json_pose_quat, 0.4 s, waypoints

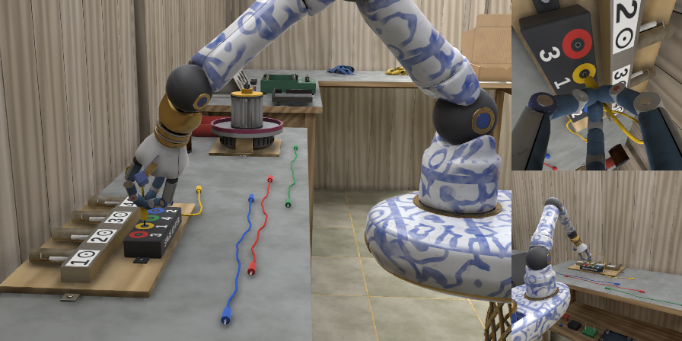R 631 90 96, 40 -33 -86, 66 -54 52, 1, tips 0 -8 144, 9 3 144, -8 3 145. Base. Camera 353 1152 441, 7 -96 -26, -100 -8 0
{"arm": {"position": [0.631, 0.090, 0.096], "rotation": [0.244, 0.871, 0.410, 0.112], "gripper": 0.001, "thumb": [0.000, -0.008, 0.144], "index": [0.009, 0.003, 0.144], "middle": [-0.008, 0.003, 0.145]}, "base": [0.000, 0.000, 0.000]}

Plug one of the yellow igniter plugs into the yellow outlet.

{"arm": {"position": [0.631, 0.091, 0.090], "rotation": [0.244, 0.872, 0.409, 0.112], "gripper": 0.000, "thumb": [0.000, -0.005, 0.142], "index": [0.000, -0.001, 0.139], "middle": [0.001, -0.001, 0.139]}}
